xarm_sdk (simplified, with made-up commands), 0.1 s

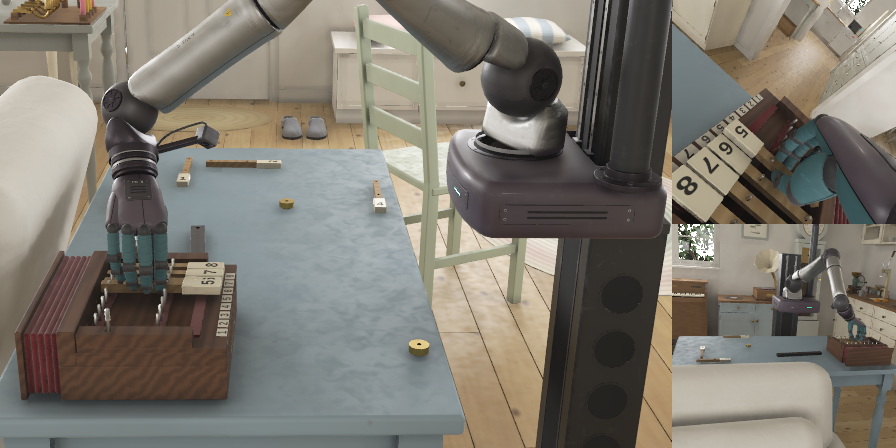R 570 209 880, -3 9 -100, -18 98 9, 8, tips 15 37 123, 20 62 125, 4 59 125, -13 56 121, -28 58 109. Base. Camera 398 1419 1431, -5 -93 -36, -100 4 2
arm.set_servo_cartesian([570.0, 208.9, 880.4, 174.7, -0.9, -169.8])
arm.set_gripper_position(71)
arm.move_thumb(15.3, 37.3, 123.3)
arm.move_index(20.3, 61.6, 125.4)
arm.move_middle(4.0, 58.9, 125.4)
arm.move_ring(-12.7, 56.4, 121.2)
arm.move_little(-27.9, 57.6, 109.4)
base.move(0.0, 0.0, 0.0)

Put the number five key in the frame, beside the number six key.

arm.set_servo_cartesian([570.0, 207.9, 883.5, 174.7, -0.9, -169.8])
arm.set_gripper_position(125)
arm.move_thumb(15.3, 33.3, 123.3)
arm.move_index(20.3, 65.6, 125.4)
arm.move_middle(4.0, 62.9, 125.4)
arm.move_ring(-12.7, 60.4, 121.2)
arm.move_little(-27.9, 61.6, 109.4)
